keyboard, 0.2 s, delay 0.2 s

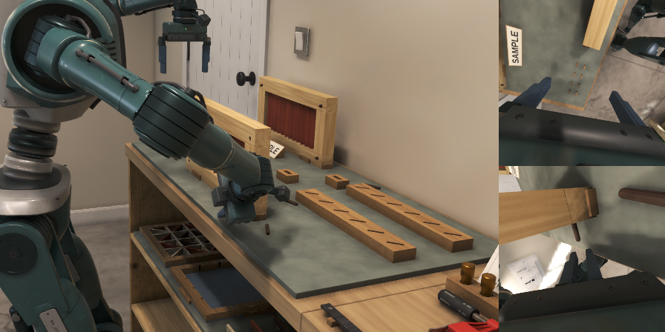R -39 442 1221, -30 58 76, 24 82 -52, 16. L -167 212 1682, 0 100 0, -88 0 -47, 110. Base. Camera 484, 1 27 96, 100 -4 0

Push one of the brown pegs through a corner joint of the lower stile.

R> x16
